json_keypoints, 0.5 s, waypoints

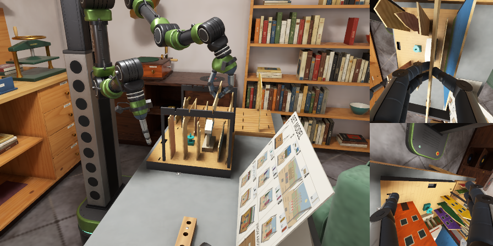R 315 -379 126, -1 56 -83, -35 77 53, 126, tips 0 -75 145, 12 74 146, -12 74 146. L 575 -283 235, -16 0 -99, 99 -1 -16, 0, tips 0 8 144, 12 -7 146, -12 -7 147. Base. Camera 660 -1306 529, -19 91 -38, 98 21 0
{"right": {"points": [315.3, -446.6, 225.3, 340.2, -435.4, 87.4, 289.1, -322.5, 164.9], "thumb": [0.0, -75.2, 145.2], "index": [11.5, 73.9, 146.4], "middle": [-11.5, 73.8, 146.5]}, "left": {"points": [593.5, -283.4, 353.2, 584.7, -283.2, 233.1, 564.9, -283.0, 236.2], "thumb": [0.0, 7.6, 144.4], "index": [11.5, -7.1, 146.1], "middle": [-11.5, -6.7, 146.7]}, "base": [0.0, 0.0, 0.000]}

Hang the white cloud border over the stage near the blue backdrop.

{"right": {"points": [314.8, -445.5, 225.8, 339.9, -434.8, 88.0, 289.3, -321.5, 165.0], "index": [11.5, 73.9, 146.5], "middle": [-11.5, 73.6, 146.5]}, "left": {"points": [593.4, -284.3, 345.9, 584.7, -284.1, 225.8, 564.9, -283.9, 228.9], "thumb": [0.0, -18.4, 128.5], "index": [11.5, 13.3, 134.9], "middle": [-11.5, 16.5, 133.9]}, "base": [0.1, -1.1, 0.000]}
